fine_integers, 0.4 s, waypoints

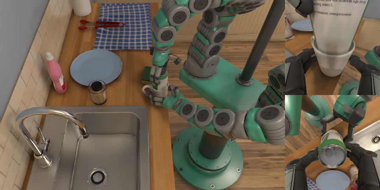R 396 -188 1069, 0 0 -100, 94 34 0, 57, tips 0 -38 145, 12 36 146, -12 35 147. L 396 -182 967, -16 -91 -38, -98 18 0, 70, tips 0 44 145, 12 -43 147, -12 -42 147. Camera 932 310 1847, -41 -47 -78, -75 66 0
39646,-18828,106906,17985,25756,2,5682,0,-3833,14516,1152,3605,14635,-1152,3514,14665,39631,-18241,96658,13349,-15907,8897,6986,0,4434,14519,1151,-4320,14655,-1152,-4203,14656

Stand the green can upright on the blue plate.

39591,-18874,115602,17999,25759,-6,4184,0,-314,13428,1152,819,13937,-1151,733,13968,39633,-18196,96651,13351,-15894,8896,5544,0,890,13641,1151,-1324,14060,-1151,-1305,14062
